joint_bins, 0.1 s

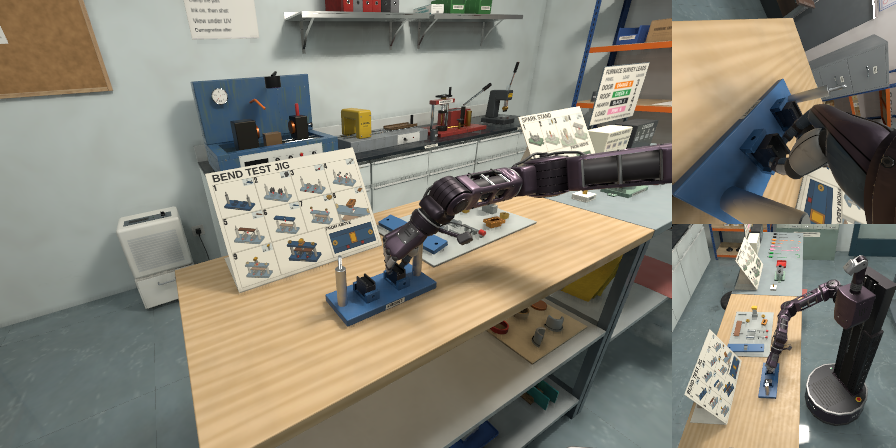R joints 73 15 -77 73 50 -59 -3, 629 29 60, 29 -26 -92, 56 83 -6, 11, tips 12 23 104, 13 54 105, 6 37 53, -9 35 47, -18 35 43. Torso joints 655. Base. Camera 427 623 472, 46 -78 -43, -87 -48 -6

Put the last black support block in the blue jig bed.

127 129 129 130 127 130 129 0 128 128 128 128 128 128 128 128 128 128 128 128 128 128 128 128 128 128 128
